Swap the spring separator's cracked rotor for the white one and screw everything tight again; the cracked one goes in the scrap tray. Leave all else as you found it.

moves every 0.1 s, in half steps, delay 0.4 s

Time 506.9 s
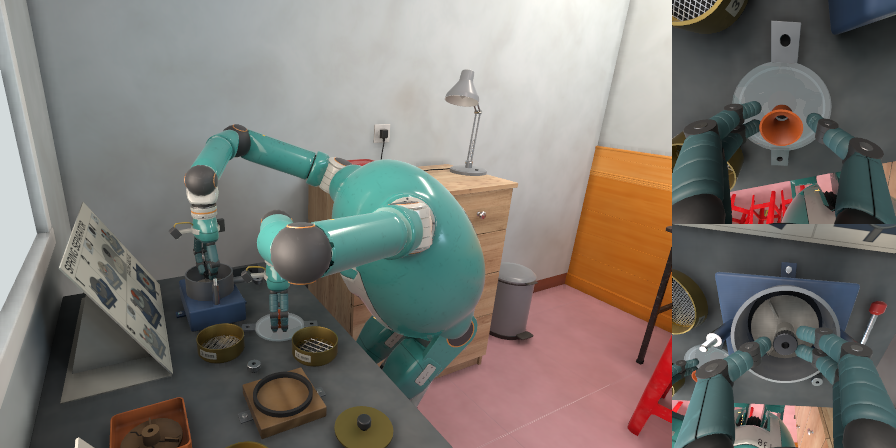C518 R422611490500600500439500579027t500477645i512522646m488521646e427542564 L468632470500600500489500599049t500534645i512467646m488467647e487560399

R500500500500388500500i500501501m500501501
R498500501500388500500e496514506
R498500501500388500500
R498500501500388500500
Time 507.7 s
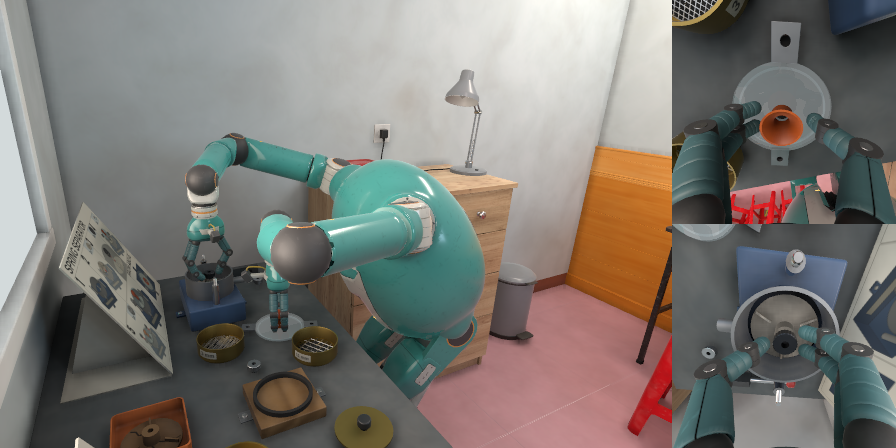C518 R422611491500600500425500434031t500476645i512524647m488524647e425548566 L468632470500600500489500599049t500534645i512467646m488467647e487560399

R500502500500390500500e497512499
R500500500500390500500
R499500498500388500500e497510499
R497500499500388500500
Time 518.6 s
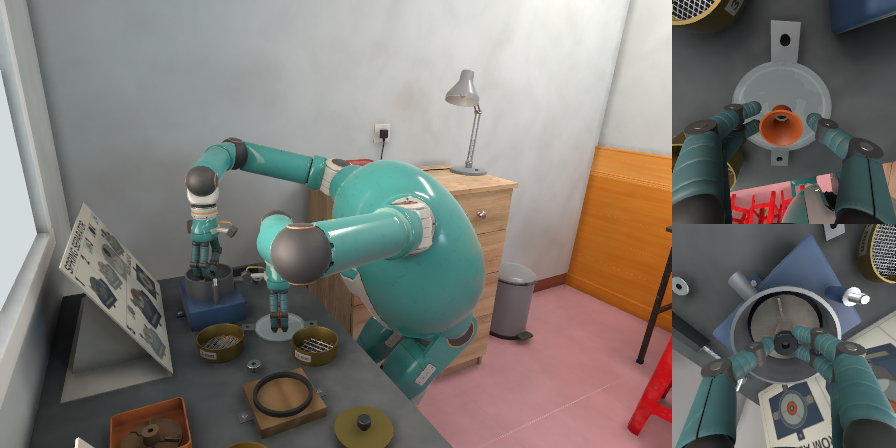C518 R422612491500600500470500405018t500482645i512517646m488517646e424551566 L469632470500600500489500599049t500534645i512467646m488467647e487560399

R499500498500612500500e505484496
R499500498500612500500
R500500500500614500500e507480495
R500500500500614500500
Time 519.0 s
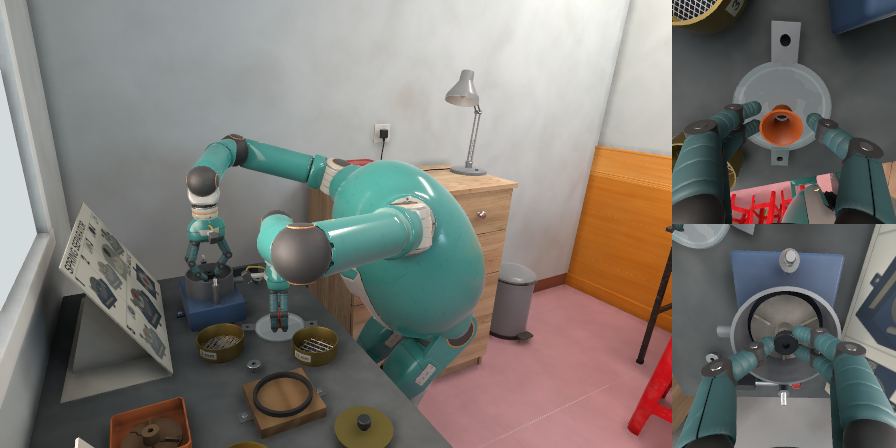C518 R422612491500600500409500458018t500482645i512517646m488517646e425548566 L468632470500600500489500599049t500534645i512467646m488467647e487560399

R498500501500614500500
R498500501500604500500e507482495
R498500501500566500500
R500500500500526500500t500513495i500490497m500491497
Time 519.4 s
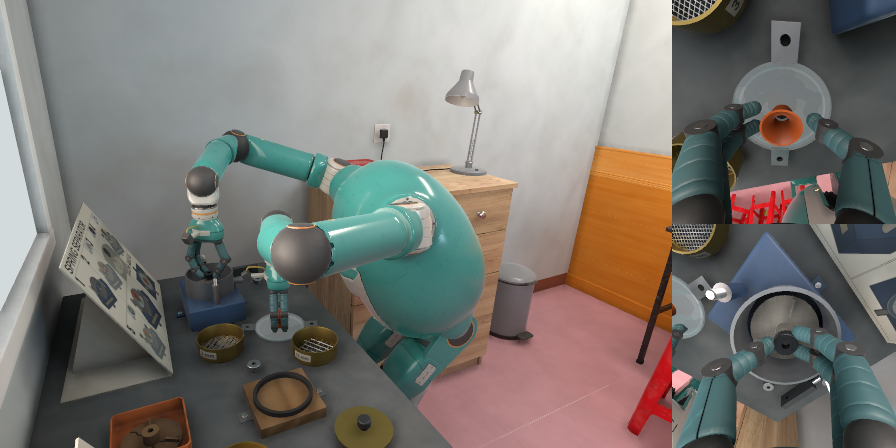C518 R422612491500600500408500539018t500482645i512517646m488517646e426544565 L468632470500600500489500599049t500534645i512467646m488467647e487560399

Rt500515494i500489496m500490496
Rt500514494
Rt500511496i500492497m500493497
Rt500504499i500497499m500498499
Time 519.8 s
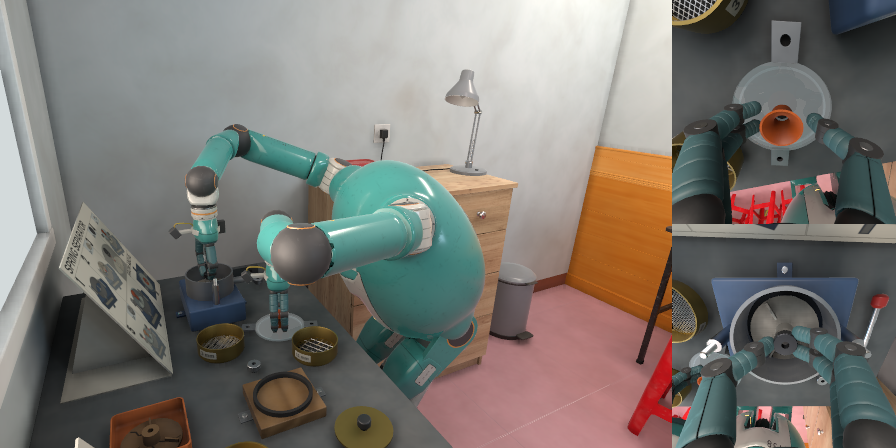C518 R422612490500600500454500589018t500482645i512517646m488517646e428541564 L469632470500600500489500599049t500534645i512467646m488467647e487560399

Rt500499500i500501500m500501500
Rt500498500i500502500m500502500
R500500500500492500500t500497500i500503500m500503500
R501500502500454500500t500496500i500504500m500504500
R501500502500412500500
R500500500500392500500i500503500e495512504
R500500500500388500500t500498500i500502500m500502500
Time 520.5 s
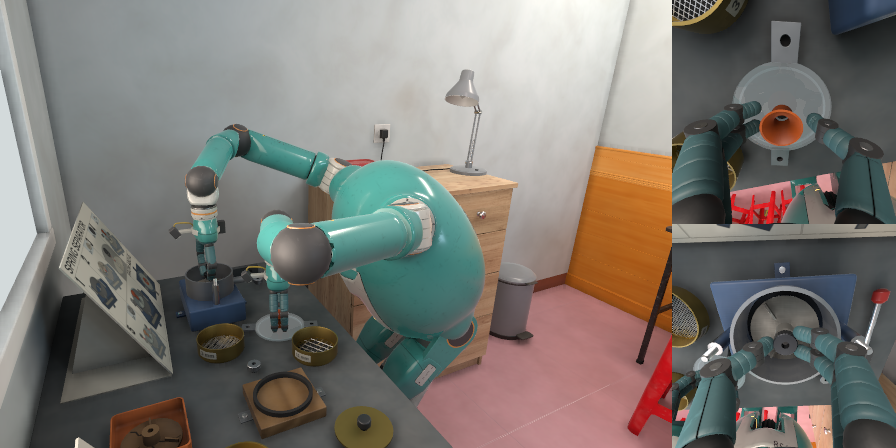C518 R422612490500600500456500590021t500480645i512518647m488518646e428541564 L468632470500600500489500599049t500534645i512467646m488467647e487560399

R500498500500388500500
R501502502500388500500i500501500
R501500502500386500500e496514506
R501500502500386500500
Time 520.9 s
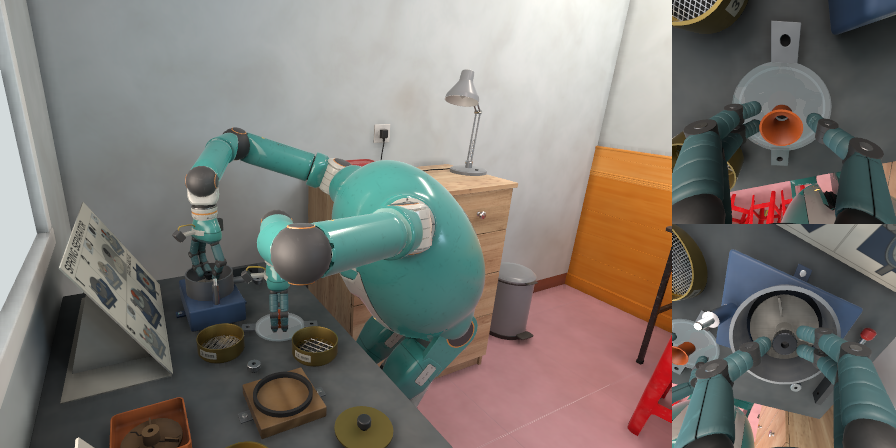C518 R422612491500600500417500555028t500477645i512522647m488522646e427543565 L468632470500600500489500599049t500534645i512467646m488467647e487560399

R500498500500388500500
R498500501500388500500m500500501e496514501
R498500501500386500500
R498500501500386500500
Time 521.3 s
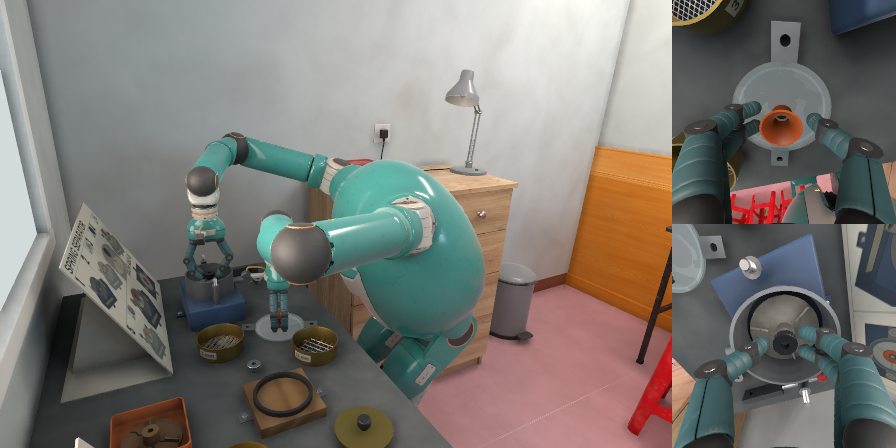C518 R422612491500600500403500475031t500475645i512523647m488523646e425547566 L468632470500600500489500599049t500534645i512467646m488467647e487560399

R498500501500388500500e498508501
R500500500500388500500
R499500498500388500500
R499502498500388500500
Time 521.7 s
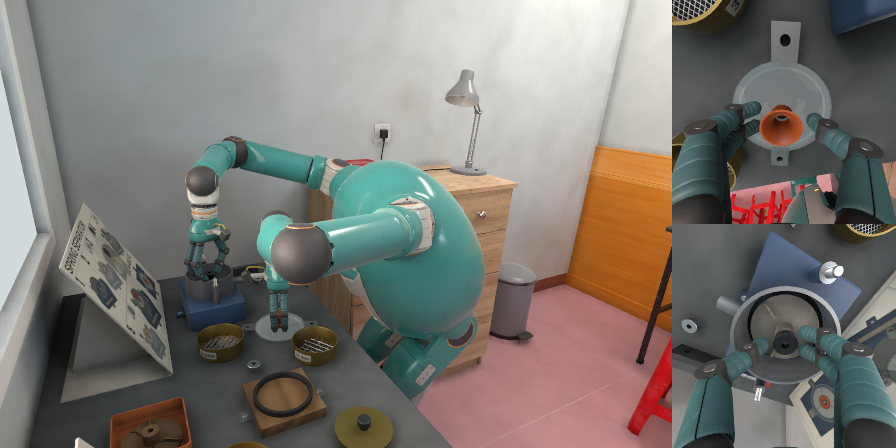C518 R422612491500600500453500412031t500475645i512524647m488524647e424550566 L468632470500600500489500599049t500534645i512467646m488467647e487560399

R497500499500388500500e497510499
R498500501500386500500
R500500500500386500500
R499500498500388500500e499508496
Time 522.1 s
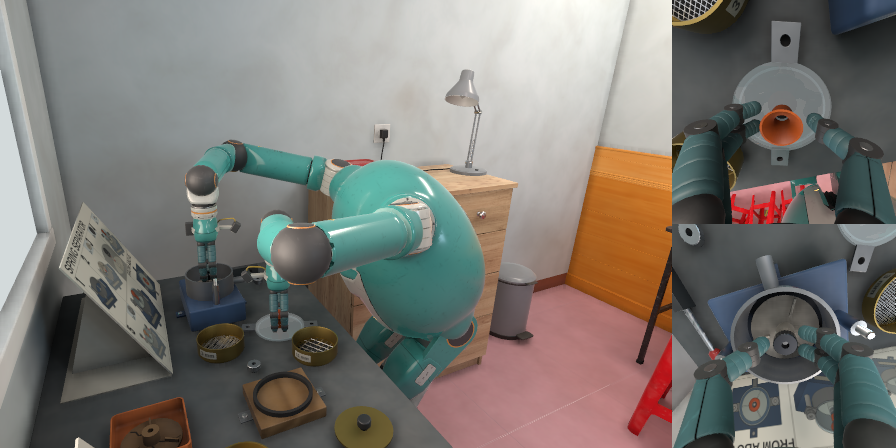C518 R422612491500600500534500406031t500475645i512524647m488523647e424553566 L468632470500600500489500599049t500534645i512467646m488467647e487560399

R499500496500388500500
R501500497500386500500
R502500499500386500500e499506498
R502500499500388500500
